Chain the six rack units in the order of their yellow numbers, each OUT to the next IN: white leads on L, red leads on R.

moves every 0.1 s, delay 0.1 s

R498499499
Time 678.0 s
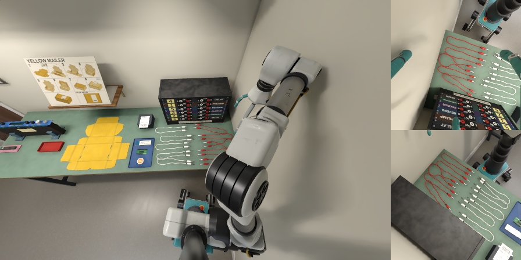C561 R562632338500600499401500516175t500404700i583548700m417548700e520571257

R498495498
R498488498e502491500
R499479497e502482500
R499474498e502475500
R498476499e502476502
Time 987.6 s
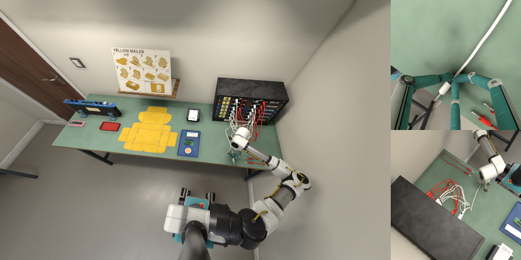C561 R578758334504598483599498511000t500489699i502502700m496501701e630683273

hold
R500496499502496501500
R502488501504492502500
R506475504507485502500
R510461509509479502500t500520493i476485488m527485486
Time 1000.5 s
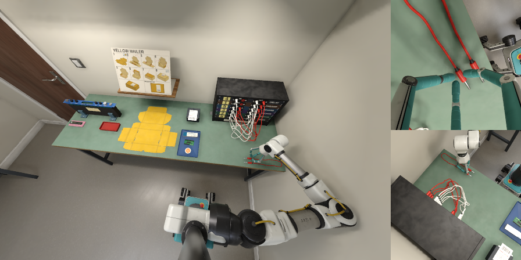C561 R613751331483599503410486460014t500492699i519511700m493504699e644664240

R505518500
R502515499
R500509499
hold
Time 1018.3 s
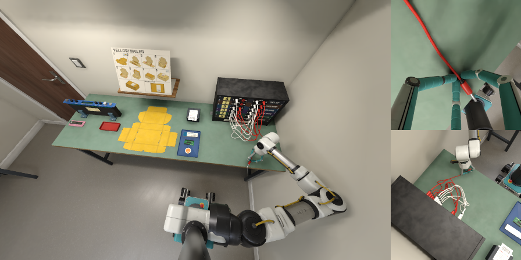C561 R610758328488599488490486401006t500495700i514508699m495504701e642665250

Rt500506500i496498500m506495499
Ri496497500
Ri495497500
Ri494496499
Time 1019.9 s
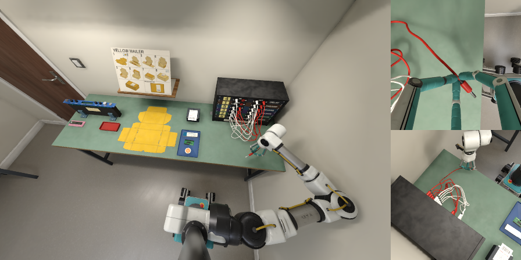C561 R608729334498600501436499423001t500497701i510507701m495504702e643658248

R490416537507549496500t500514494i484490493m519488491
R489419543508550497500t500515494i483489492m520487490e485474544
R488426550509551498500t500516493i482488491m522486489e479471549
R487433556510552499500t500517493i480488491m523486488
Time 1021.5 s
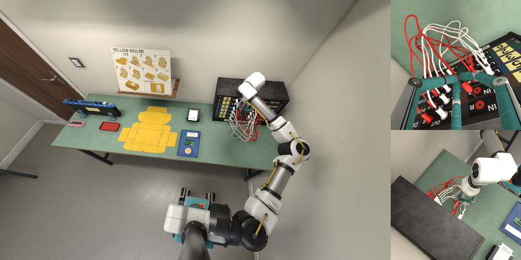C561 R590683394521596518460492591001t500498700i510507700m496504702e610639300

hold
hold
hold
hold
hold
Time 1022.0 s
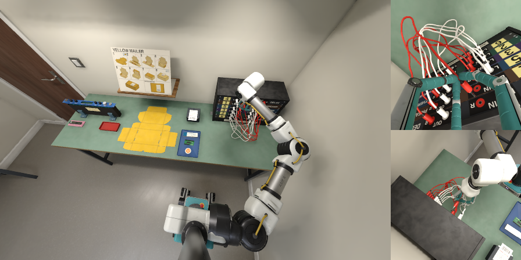C561 R590683396521596519466489593001t500498700i510507700m496504702e609639300

hold
R498498499
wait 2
R497498500505500498500
R497498502510500497500
R497498505510500498500
R499498507
R499498509
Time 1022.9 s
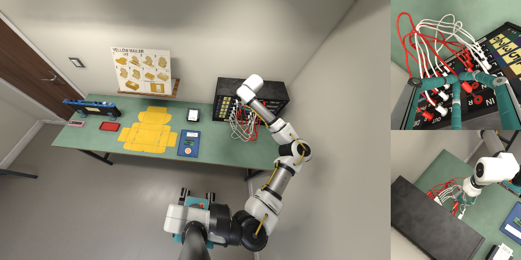C561 R590683396523594524466484593001t500498700i510507700m496504702e612640299

R499499510
hold
R499498503
hold
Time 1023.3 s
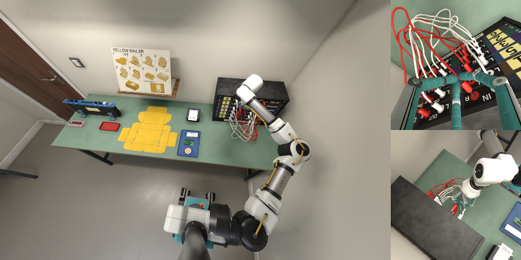C561 R590683400523593528466481592001t500498700i510507700m496504702e611641300

hold
hold
R500499505501499499500
R501500509502499499500
R501501510507498498500
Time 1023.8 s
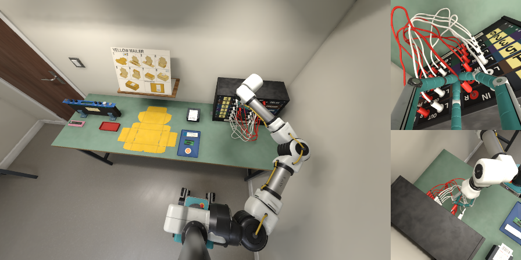C561 R590682401523593528466481592001t500498700i510507700m496504702e610641300

R500501506512497497500t500511496i489493495m515491493
R500502501520495496500
R500502497526493495500e540521465
R499503495530492494500i487494495
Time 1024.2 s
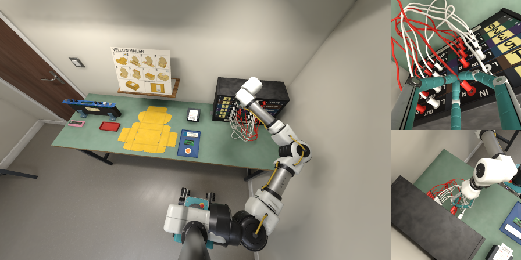C561 R591683404524590535463475589001t500496700i510506700m496503702e614643298

R499504495531491494500t500514495i485493494m517490492
R499505495531491494500t500512496i487495496m515491494
R499505496532491495500m514491494
R499506496532491495500i487496496
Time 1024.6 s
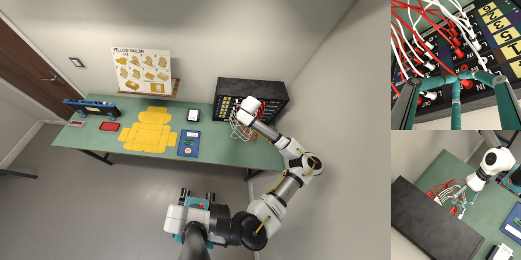C561 R591683404526573563454452575001t500496701i511503700m496503701e626651286

R500507497532491495500
R500507498532491495500e520536459
R500507499532491495500
R500507500530491496500
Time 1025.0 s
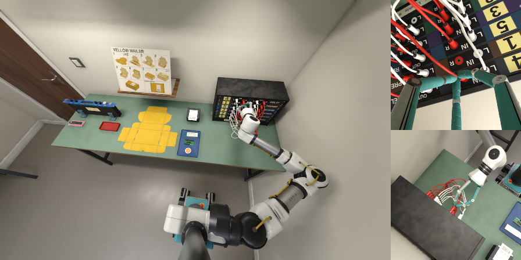C560 R591683405523547585445434551001t500496701i512503700m497503701e634663274

R500507501526492496500
R500505504518494497500
R500502507
R499500511
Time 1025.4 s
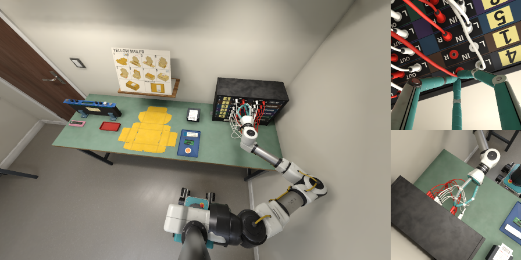C560 R591684405516518597439425524001t500496701i512502700m498504701e637673266

R500499514
R500499517
R500499516
R500499514
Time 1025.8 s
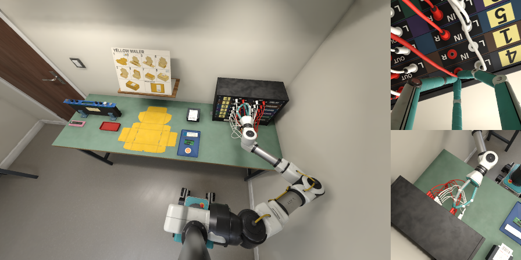C560 R590684408514512598437424518001t500497700i512503699m498504701e636675266

R501499516
hold
Rt500512496i485496497m514489493
Rt500514495i484495497m515488492
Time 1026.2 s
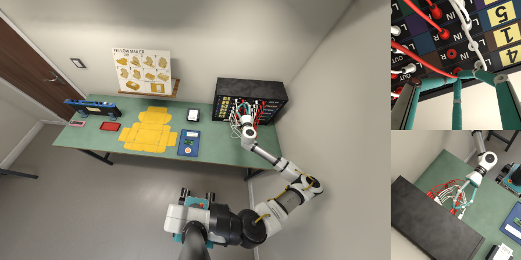C560 R590684410514512598437424518001t500496700i512502698m498504701e635675269

Rt500515494i483495496m517487491
Rt500516494i481494496m518487491
Rt500517493i480493495m519486490
R500500509t500514494i482494496m516487491
R499501502t500504497i490499499m504494495
R499499495498501501500t500492499i499504501m491502498
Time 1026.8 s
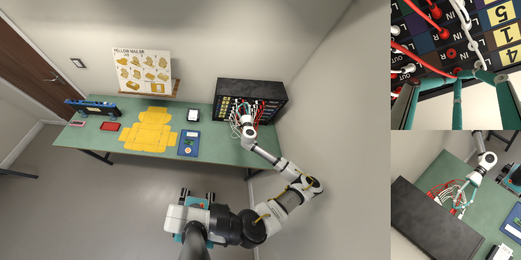C560 R590684411514512598437424518001t500496700i512502697m499504701e635675269

R499496489495501501500t500488500i503507502m487504499e506488491
R500489483489503502500t500487500i503509503
R502479478482504502500
R505472471478503503500t500498500i501501501m498501500
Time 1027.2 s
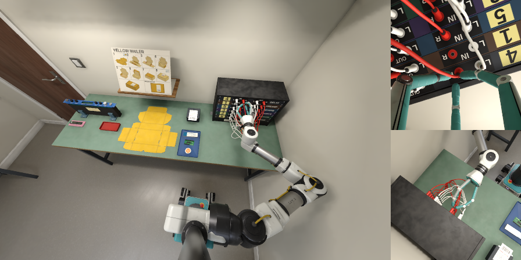C561 R591684406515517597438425522018t500484699i514508699m487507699e636672265

R509472466478501504500t500501500i500499500
R518479458479498505500
R528489450479497507500
R536500443479496508500
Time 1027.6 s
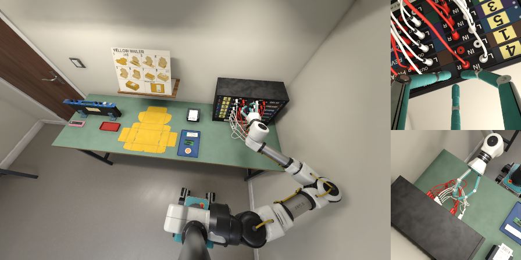C561 R595677394515541590442430542021t500483699i515509700m486508699e640661261

R541510439478496509500
R541514442479496509500
R539514449481496508500
R534511459483496507500
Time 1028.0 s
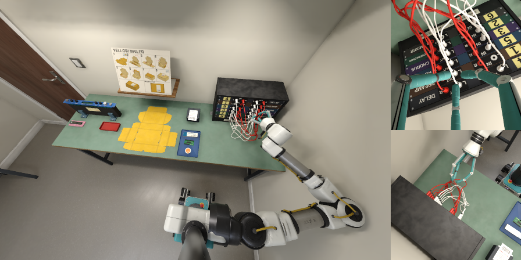C561 R608681376506561579446436555021t500483699i515509700m486508699e644656242

R528508470485497506500
R519504480488498505500
R510502489
hold
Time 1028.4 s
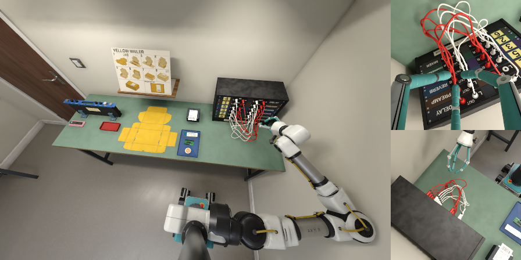C561 R616685366499573568449441562021t500483699i515509700m486508699e645654232

hold
hold
hold
hold
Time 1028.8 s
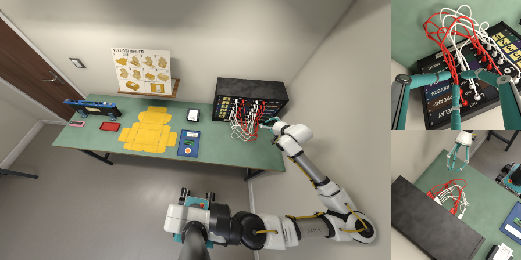C561 R617685365499574567449442564021t500483699i515509700m486508699e645654232

hold
hold
hold
hold
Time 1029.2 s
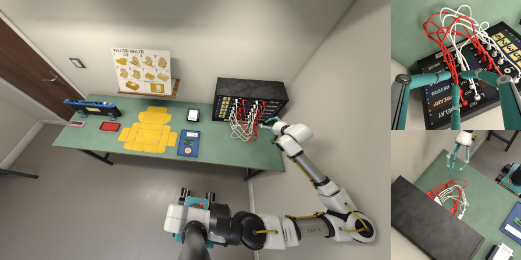C561 R617685365499574567449442564021t500483699i515509700m486508699e645654232

hold
hold
hold
hold
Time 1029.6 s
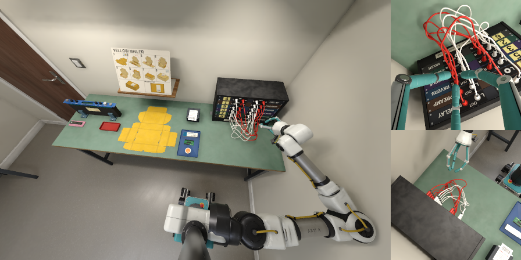C561 R617685365499574567449442564021t500483699i515509700m486508699e645654232

done
